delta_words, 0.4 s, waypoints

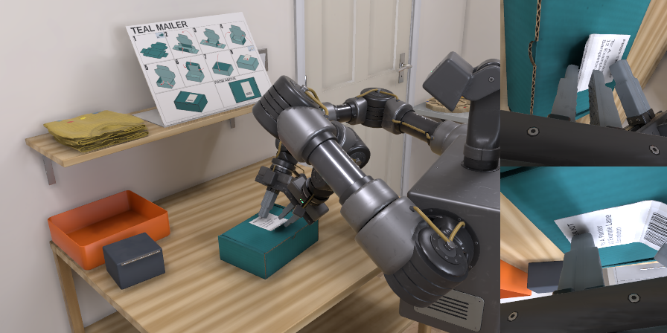R 3 625 1219, -43 81 -40, 73 5 -68, 0. L 60 614 1158, -50 74 44, -57 -67 48, 13. Camera 714, -2 37 93, 100 6 0

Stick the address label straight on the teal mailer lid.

R down 10 tipright 1 open 1 L down 1 near 1 tipaway 0
